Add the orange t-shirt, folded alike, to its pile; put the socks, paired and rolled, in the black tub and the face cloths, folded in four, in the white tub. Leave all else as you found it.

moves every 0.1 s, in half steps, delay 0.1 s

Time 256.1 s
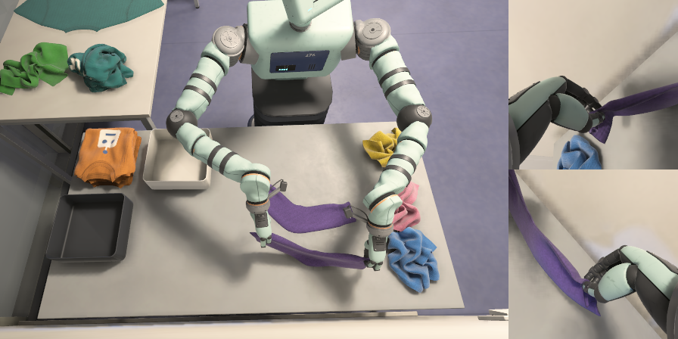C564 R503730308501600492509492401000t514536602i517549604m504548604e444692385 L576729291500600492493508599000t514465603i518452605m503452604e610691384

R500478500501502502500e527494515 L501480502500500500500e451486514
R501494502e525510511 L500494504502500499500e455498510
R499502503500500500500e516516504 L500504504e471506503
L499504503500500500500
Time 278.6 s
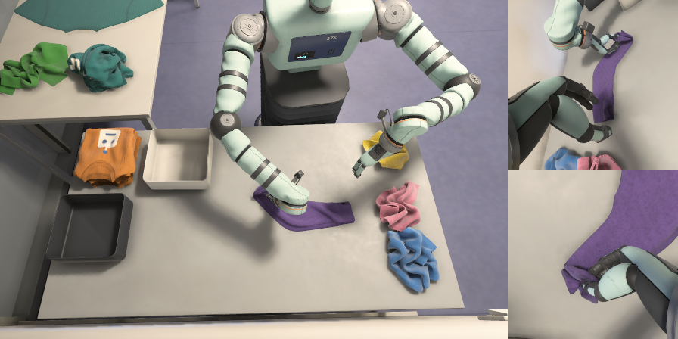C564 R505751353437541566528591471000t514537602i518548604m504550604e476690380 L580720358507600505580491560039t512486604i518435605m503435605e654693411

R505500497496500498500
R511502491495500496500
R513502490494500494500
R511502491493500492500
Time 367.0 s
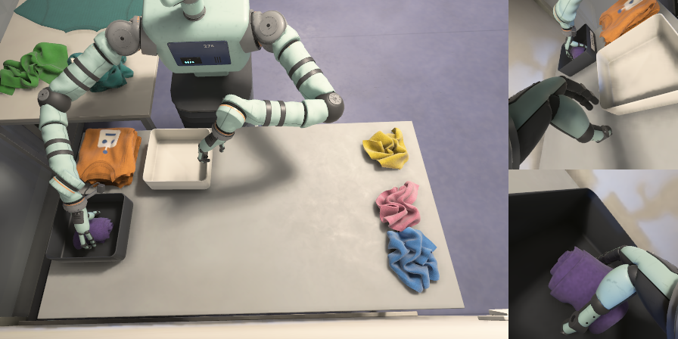C564 R361755321500600500504500400080t513483600i518593603m504596601e336699413 L464718371508600504588491546039t512486604i518435605m503435605e551690394

R501472502i500504497
R503466501i500504497
R503462501t500499500i500505497
R503456501
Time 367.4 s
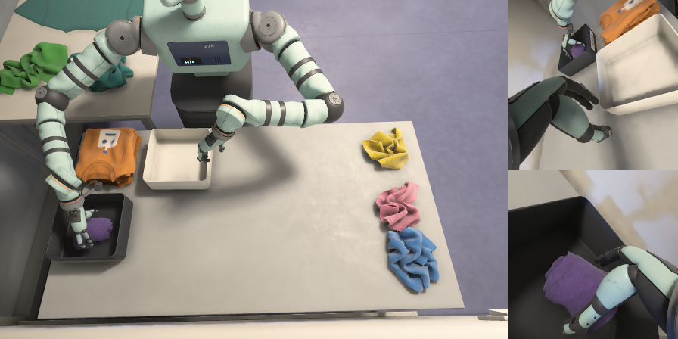C564 R361749320500600500504500400080t513483599i517593602m504597601e335696413 L464718371508600504588491546039t512486604i518435605m503435605e551690394

R503454501
R502452499
R503452498
R503454498i501505497m500501499
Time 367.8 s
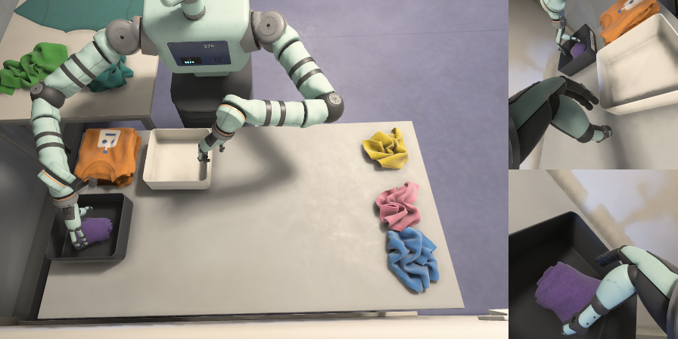C564 R362740320500600500504500400080t513482599i517594602m504597601e334692413 L464718371508600504588491546039t512486604i518435605m503435605e551690394

R503456498t500503501i501499499m500498501
R503458498505496501500
R504458495513492502500i500496501
R508460493515490503500t500504503m500495503
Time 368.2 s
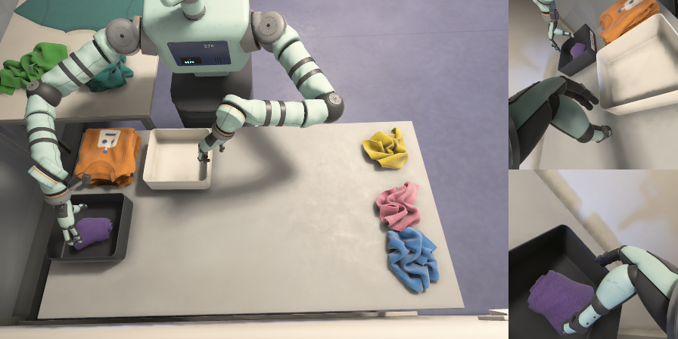C564 R362731319500600503506503400080t513484600i518591603m504596602e336688410 L464718371508600504588491546039t512486604i518435605m503435605e551690394

R509458492515488503500i500498501
R512456493515488503500t500504502i500499500m500495502
R514456492515488503500t500506502i500498500m500495501
R514456492515488503500i500497501m500495501
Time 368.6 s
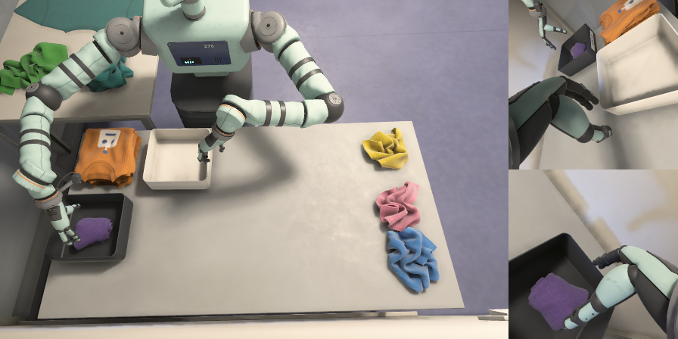C564 R364722317497599515515515402080t513488603i518587605m504591605e341683403 L464718371508600504588491546039t512486604i518435605m503435605e551690394

R513456490515490503500
R509470495510494501500t500502501m500496501
Rt500503501m499500500
Rm500498500
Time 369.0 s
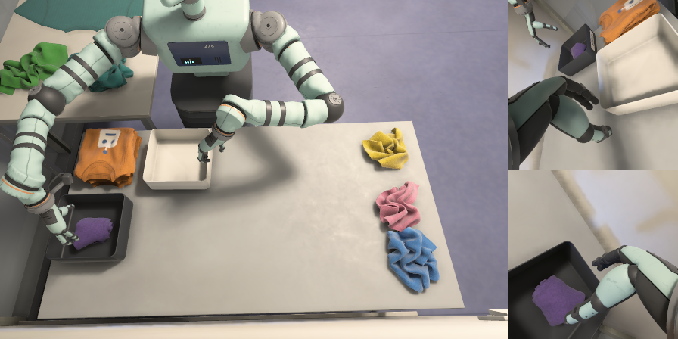C564 R366716316495597524521524405080t513492604i518585606m504586606e347680398 L464718371508600504588491546039t512486604i518435605m503435605e551690394

hold
Rm500499500
Rt499500500
Rt500498500i500502500m500501500
Rt500497499i500503499m500503500
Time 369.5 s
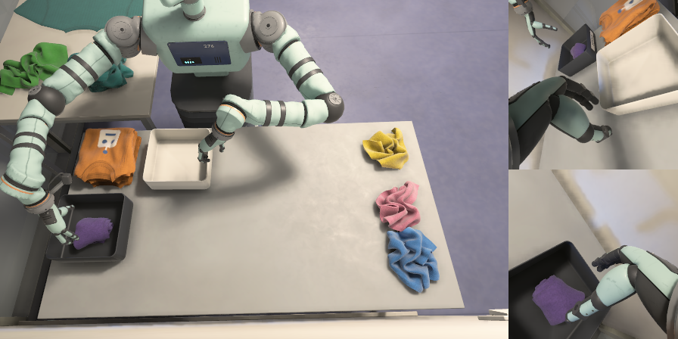C564 R366716316495597524520524405080t513493604i518585606m504585605e347680398 L464718371508600504588491546039t512486604i518435605m503435605e551690394

R502496503t500496499i500504499m500504500
Rm500504500
hold
hold
hold
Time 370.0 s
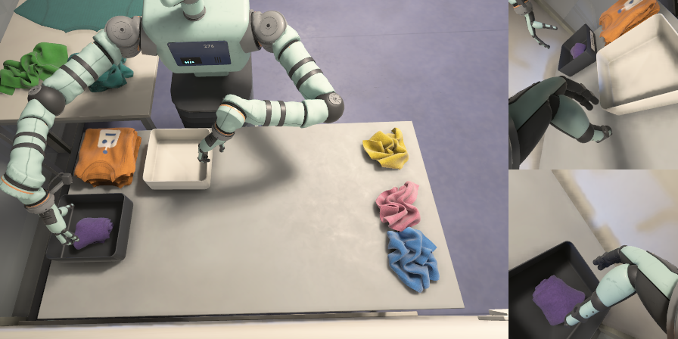C564 R366716316495597524520524405080t513490603i518589604m504589606e346680398 L464718371508600504588491546039t512486604i518435605m503435605e551690394

hold
B499504500
B498510500
B497518501
B495527501
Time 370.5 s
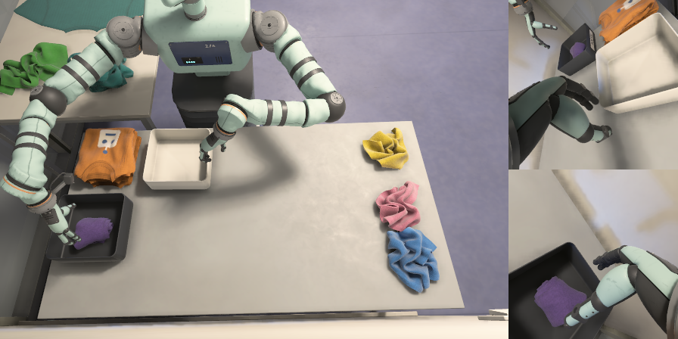C564 R369716316495597524521524405080t513490603i518589604m504589606e351680399 L467718372508600504588491546039t512486604i518435605m503435605e556690395

B493534501
B492541502
B491547503
B490553502
